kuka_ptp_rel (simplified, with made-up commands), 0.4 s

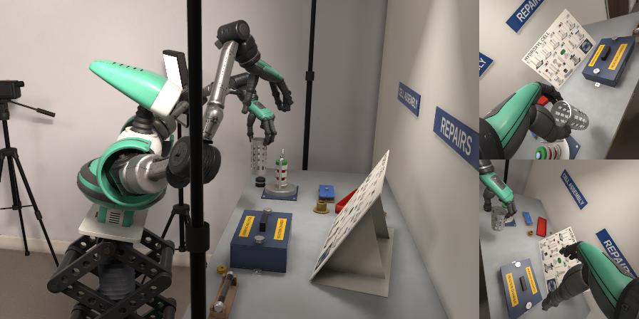R joints 126 51 -48 90 -85 115 -159, 434 -244 423, 0 -1 -100, 91 42 0, 96, tips 15 -12 123, 21 106 124, 4 106 125, -13 107 122, -28 104 102. L joints 139 51 -94 110 110 -69 18, 471 79 255, -1 0 -100, -71 70 0, 50, tips 15 -13 124, 24 -77 125, 6 -77 125, -10 -41 57, -22 -41 52. Torso joints 173. Base. Camera 253 -1455 629, 9 96 -28, 100 -9 1

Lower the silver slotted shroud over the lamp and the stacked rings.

L: PTP_REL {A1 -1.23, A2 0.49, A3 2.68, A4 -14.85, A5 3.43, A6 -7.50, A7 -14.02}
L: GRIP(34.9)
L: SET_ring({ring_x 0.4, ring_y -1.4, ring_z -1.5})
